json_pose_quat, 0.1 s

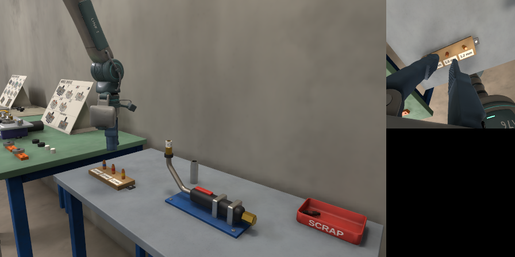R 506 117 118, 0 -2 -100, -59 -81 2, 26. Camera 130 -625 369, 70 68 -22, 70 -71 2
{"arm": {"position": [0.506, 0.117, 0.118], "rotation": [0.008, 0.951, -0.308, 0.002], "gripper": 0.026}}

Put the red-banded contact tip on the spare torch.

{"arm": {"position": [0.505, 0.124, 0.082], "rotation": [0.005, 0.953, -0.303, -0.001]}}
